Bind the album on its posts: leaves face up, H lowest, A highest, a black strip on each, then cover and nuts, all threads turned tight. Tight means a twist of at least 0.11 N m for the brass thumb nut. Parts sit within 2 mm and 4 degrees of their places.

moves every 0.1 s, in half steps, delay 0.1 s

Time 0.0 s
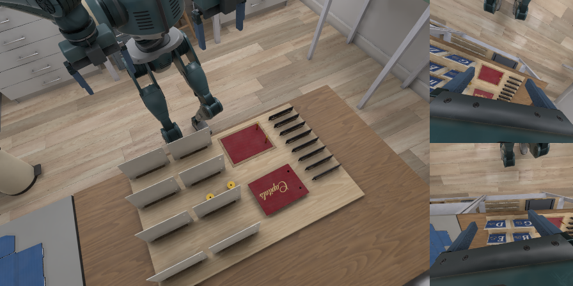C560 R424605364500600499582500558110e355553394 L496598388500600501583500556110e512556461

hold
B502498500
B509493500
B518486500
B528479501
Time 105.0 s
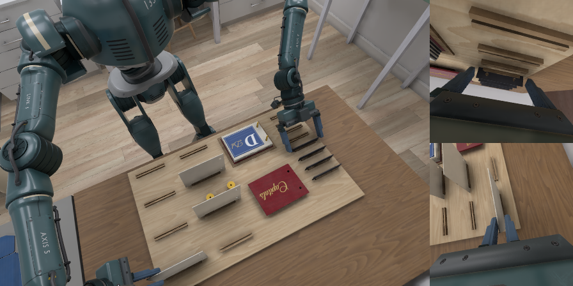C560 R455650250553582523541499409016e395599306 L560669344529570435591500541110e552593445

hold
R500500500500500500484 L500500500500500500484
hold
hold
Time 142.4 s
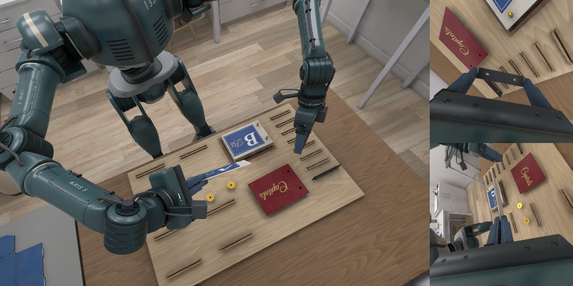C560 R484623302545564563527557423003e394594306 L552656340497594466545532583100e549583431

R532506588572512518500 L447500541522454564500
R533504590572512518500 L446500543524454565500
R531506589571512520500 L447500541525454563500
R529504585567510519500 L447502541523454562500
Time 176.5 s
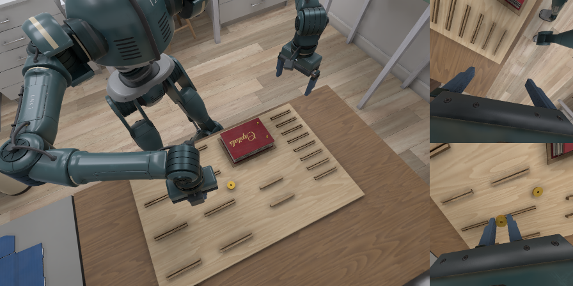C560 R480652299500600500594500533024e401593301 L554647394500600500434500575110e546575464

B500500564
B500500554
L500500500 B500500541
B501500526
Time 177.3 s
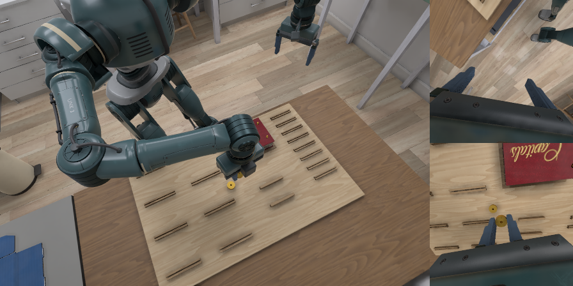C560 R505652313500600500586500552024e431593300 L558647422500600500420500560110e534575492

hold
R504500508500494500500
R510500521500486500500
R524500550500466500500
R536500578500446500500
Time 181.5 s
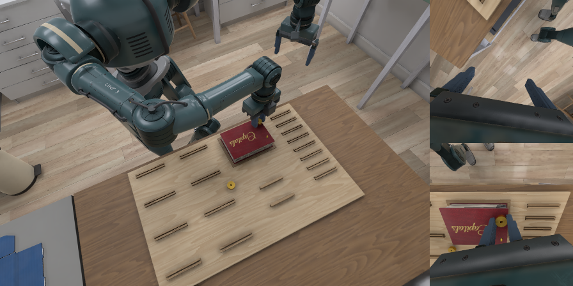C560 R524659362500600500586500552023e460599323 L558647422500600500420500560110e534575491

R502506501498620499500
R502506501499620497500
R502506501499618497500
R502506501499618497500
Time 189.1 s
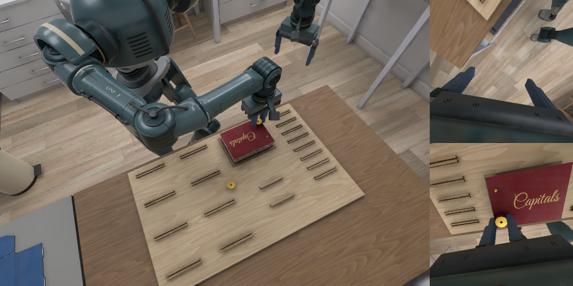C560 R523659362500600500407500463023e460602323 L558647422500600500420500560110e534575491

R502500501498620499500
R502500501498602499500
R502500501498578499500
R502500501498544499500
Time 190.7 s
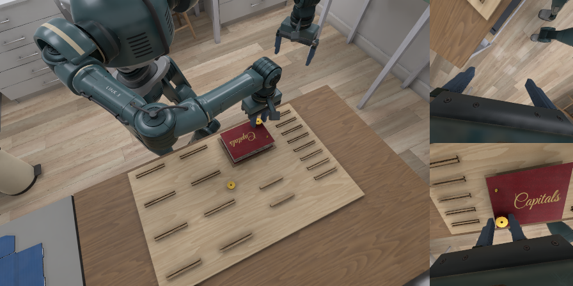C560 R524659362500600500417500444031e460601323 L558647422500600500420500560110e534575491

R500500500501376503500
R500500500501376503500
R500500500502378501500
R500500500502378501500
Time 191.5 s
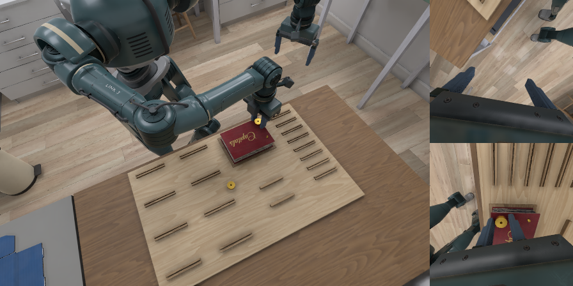C560 R524659362500600500578500437031e460599323 L558647422500600500420500560110e534575491

R500500500502378501500
R500500500502376501500
R500500500502376501500
R500500500502378501500
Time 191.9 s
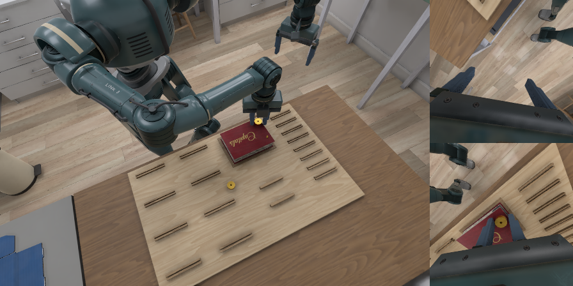C560 R524659362500600500600500509031e460599323 L558647422500600500420500560110e534575491

R500500500500378500500
R500500500500376500500
R500500500502376501500
R500500500501378503500
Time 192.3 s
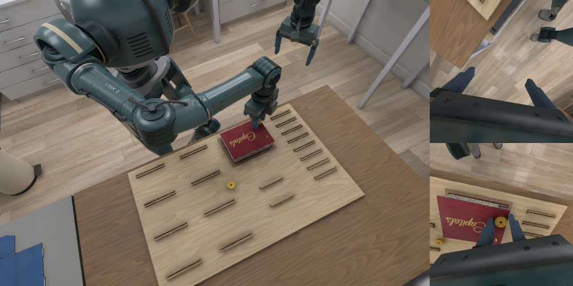C560 R524659362500600500557500582031e460598323 L558647422500600500420500560110e534575491

R500500500501382503500
R500500500502398501500
R500500500500428500485
R500500500500484500500
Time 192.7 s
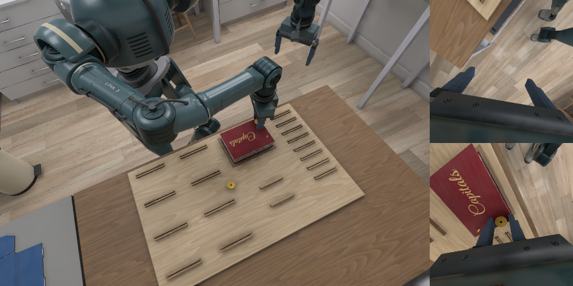C560 R524659362500600500472500596031e460598323 L558647422500600500420500560110e534575491

R500500500500538500500
R500500500500584500500
R500500500498610499500
R500500500498620499491
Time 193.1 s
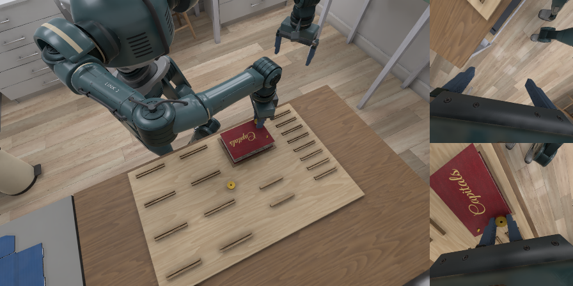C560 R524659362500600500505500600023e460598323 L558647422500600500420500560110e534575491

R500500500498622499500
R500500500498624499500
R500500500498624499500
R500500500498622499500
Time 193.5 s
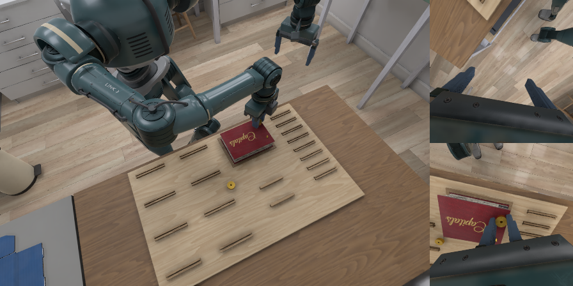C560 R524659362500600500573500568023e460598323 L558647422500600500420500560110e534575491

R502500501498622499500
R502500501498624499500
R502500501497624498500
R502500501497622498500
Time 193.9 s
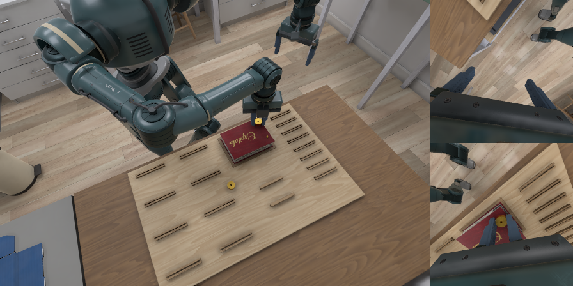C560 R523659362499600500597501476023e460599323 L558647422500600500420500560110e534575491

R502500501499622497500
R502500501499624497500
R502500501498624496500
R502500501497624498500
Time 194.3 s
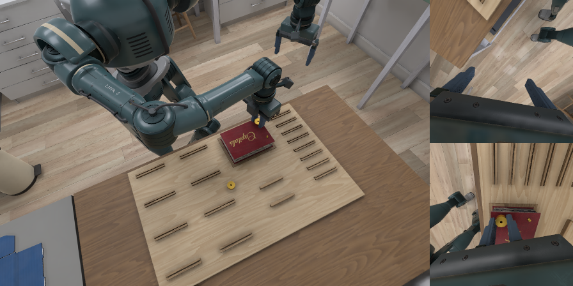C560 R523659362499600500544501410023e460600323 L558647422500600500420500560110e534575491

R503500499498622499500
R503500499498622499500
R503500499497622498500
R503500499497624498500
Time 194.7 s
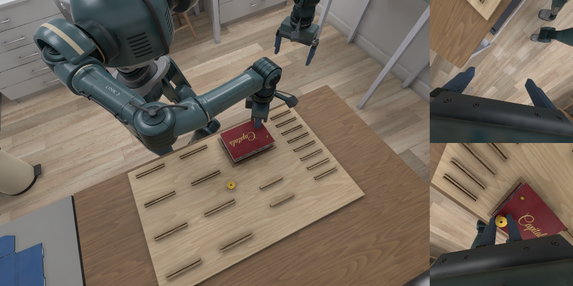C560 R523659362500600501459500409023e460601323 L558647422500600500420500560110e534575491

R503500499498624499500
R503500499498624499500
R503500499498624499500
R503500499498622499500
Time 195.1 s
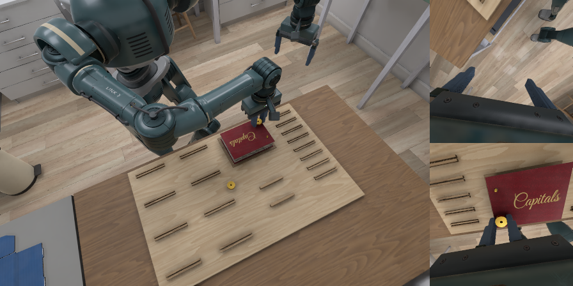C560 R523659362500600501407500463023e460602323 L558647422500600500420500560110e534575491

R501500498498618499500
R501500498498602499500
R500500500498578499500
R500500500498544499500
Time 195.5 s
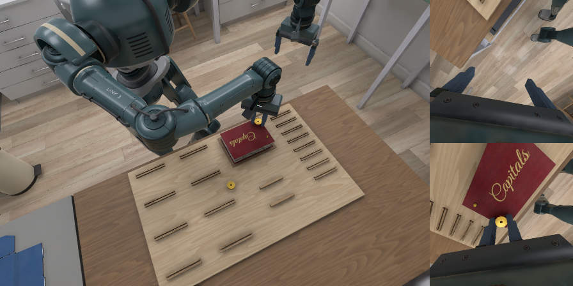C560 R524659362500600501410500543023e460604323 L558647422500600500420500560110e534575491

hold
hold
hold
R500500500500474500510
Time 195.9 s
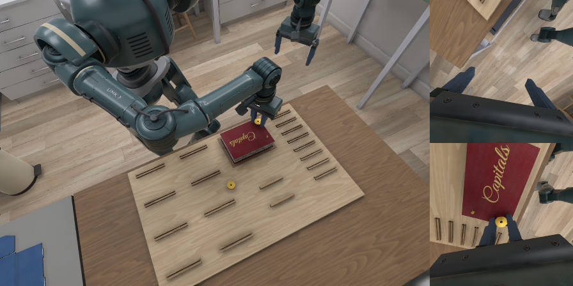C560 R524659362500600501420500559023e460604323 L558647422500600500420500560110e534575491

R500500500500442500508
R500500500500410500500
R500500500500390500500
R501500498500380500500
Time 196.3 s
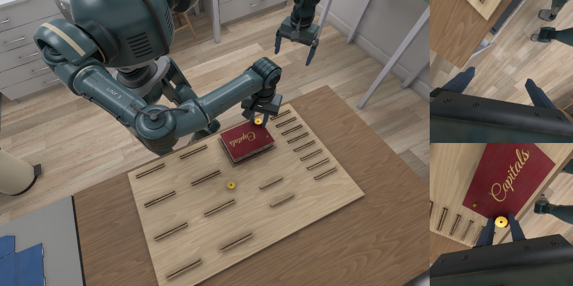C560 R523659362500600500404500527031e460603323 L558647422500600500420500560110e534575491

R501500498500378500500
R500500500501378503500
R500500500501378503500
R500500500502376501500
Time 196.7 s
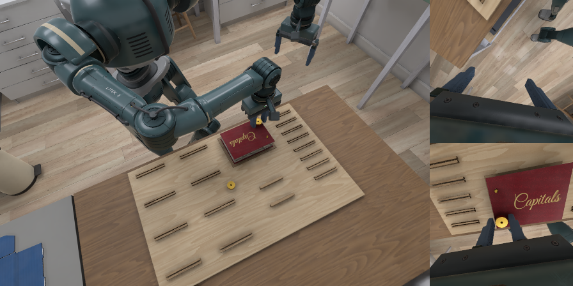C560 R524659362500600500417500444031e460602323 L558647422500600500420500560110e534575491

R500500500502376501500
R500500500502378501500
R500500500502378501500
R500500500502376501500
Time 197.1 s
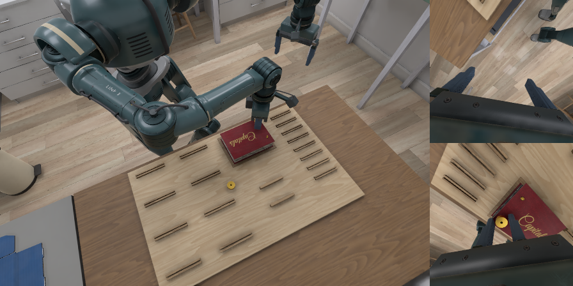C560 R524659362500600500490500400031e460601323 L558647422500600500420500560110e534575491

R500500500502376501500
R500500500502378501500
R500500500502378501500
R500500500502378501500
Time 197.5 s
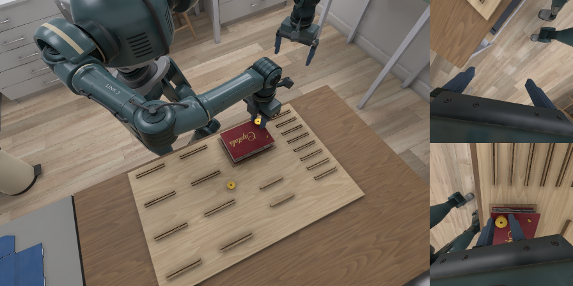C560 R524659362500600500570500429031e460600323 L558647422500600500420500560110e534575491

R500500500502376501500
R500500500502376501500
R500500500502376501500
R500500500502378501500
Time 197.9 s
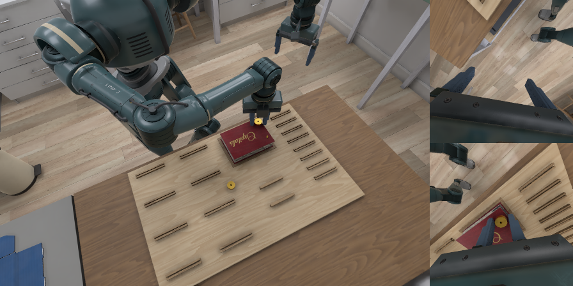C560 R524659362500600500600500509031e460599323 L558647422500600500420500560110e534575491

R500500500502378501500
R500498500500378500500
R500500500500378500500
R500500500502376501500
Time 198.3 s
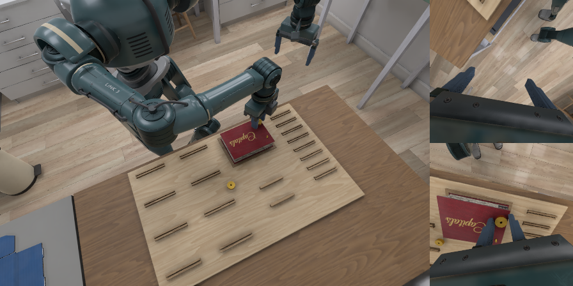C560 R524659362500600500547500588031e460598323 L558647422500600500420500560110e534575491

R500500500501380503500
R501500498502400501500
R500500500500428500485
R500500500500484500500
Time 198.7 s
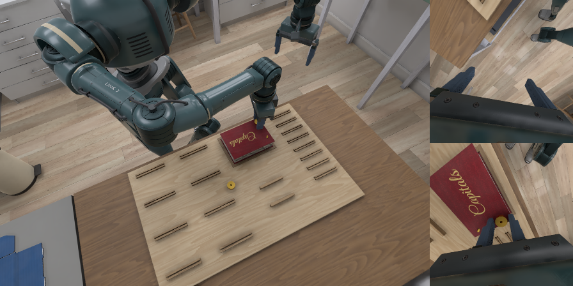C560 R524659362500600500478500598031e460598323 L558647422500600500420500560110e534575491

R500500500500538500500
R500500500500584500500
R500500500498610499500
R500500500498622499491
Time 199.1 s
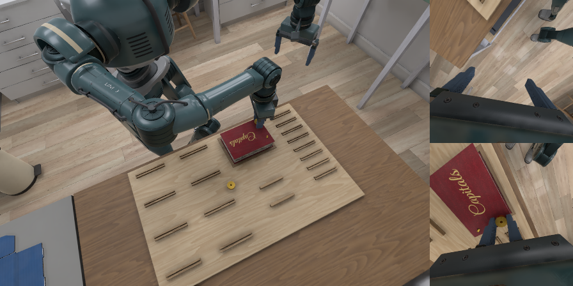C560 R524659362500600500505500600023e460598323 L558647422500600500420500560110e534575491

R500500500498624499500
R500500500498622499500
R500500500498622499500
R500500500498622499500
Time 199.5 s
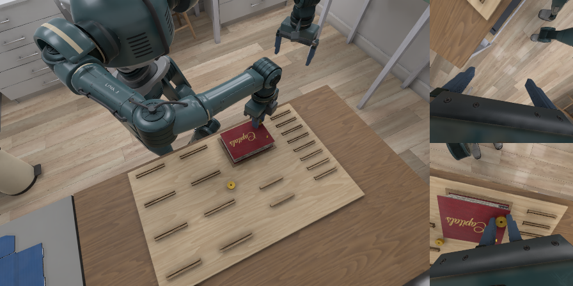C560 R524659362500600500573500568023e460598323 L558647422500600500420500560110e534575491

R502500501498624499500
R502500501498624499500
R502500501498624499500
R502500501498622499500
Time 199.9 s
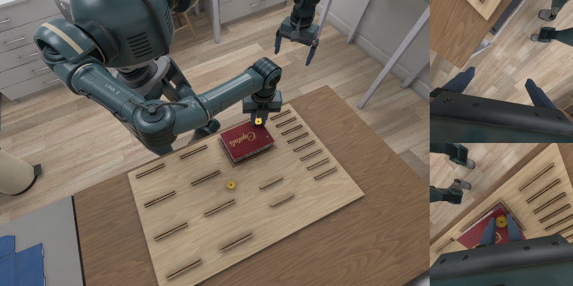C560 R523659362500600500599500487023e460599323 L558647422500600500420500560110e534575491

R502500501498622499500
R502500501498622499500
R502500501497624498500
R502500501497624498500
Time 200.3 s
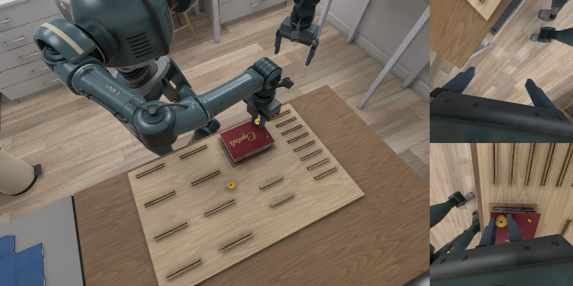C560 R523659362499600501554501416023e460600323 L558647422500600500420500560110e534575491

R502500501497622498500
R502500501497622498500
R502500501497624498500
R502500501498624499500
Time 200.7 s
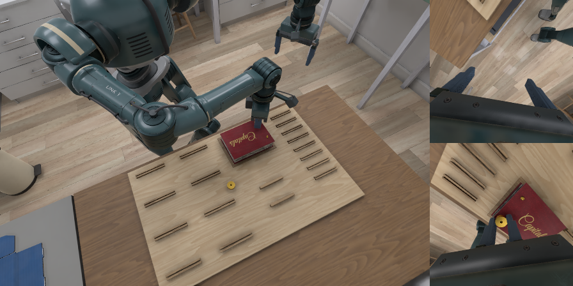C560 R523659362500600500459500409023e460601323 L558647422500600500420500560110e534575491

R502500501498622499500e498496499
R502500501498622499500
R502500501498624499500
R502500501498624499500
